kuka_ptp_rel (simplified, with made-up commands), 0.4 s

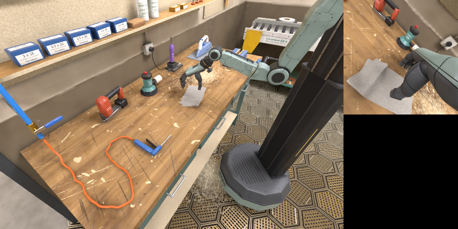R joints 32 6 101 3 -70 -5, 551 -260 974, 0 0 -100, 89 -45 1, 89, tips 19 2 149, 27 110 150, 5 110 150, -16 111 146. Torso joints 825. Camera 812 665 1593, -10 -73 -67, -99 16 -3

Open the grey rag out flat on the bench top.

GRIP(83.9)
SET_thumb({thumb_x -0.1, thumb_y -7.8, thumb_z 0.0})
SET_index({index_x -5.2, index_y 9.1, index_z 0.0})
SET_middle({middle_x 1.0, middle_y -38.2, middle_z -18.0})
SET_ring({ring_x 0.0, ring_y -30.2, ring_z -9.0})
